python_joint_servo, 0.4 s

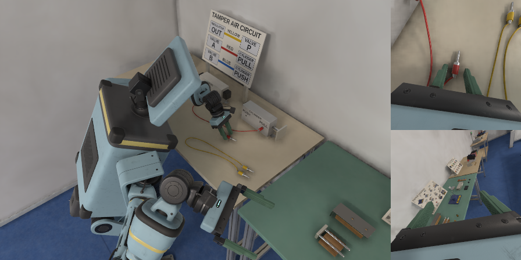R joints 117 117 -28 122 -112 87 53, 271 -629 456, 69 -67 -26, -72 -67 -20, 110. L joints 102 34 -74 110 -110 73 15, 521 47 21, 25 -41 -88, -85 -52 0, 38. Torso joints 361. Base. Camera 58 -871 1065, 22 68 -70, 94 -34 -4
right.servo_j([2.049, 2.035, -0.486, 2.133, -1.947, 1.520, 0.916])
right.gripper.move(0.110)
left.servo_j([1.774, 0.589, -1.288, 1.921, -1.918, 1.269, 0.264])
left.gripper.move(0.038)
torso.move(0.361)
base.move(0.000, 0.000, 0.000)

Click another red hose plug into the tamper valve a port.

left.servo_j([1.766, 0.581, -1.294, 1.910, -1.929, 1.259, 0.260])
